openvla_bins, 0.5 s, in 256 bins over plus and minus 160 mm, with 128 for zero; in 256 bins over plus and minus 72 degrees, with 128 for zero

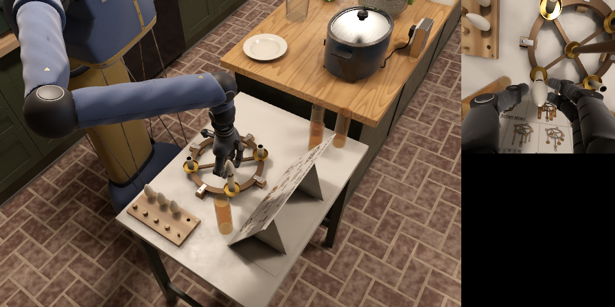R -6 48 1384, 7 64 76, 49 -69 53, 34, tips 0 -29 176, 15 28 178, -15 27 178. Base. Camera 1255, -7 -64 -77

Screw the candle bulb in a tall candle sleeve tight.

129 128 128 121 69 57 57 128 128 128 128 128 128 128 128 128 128 128 128
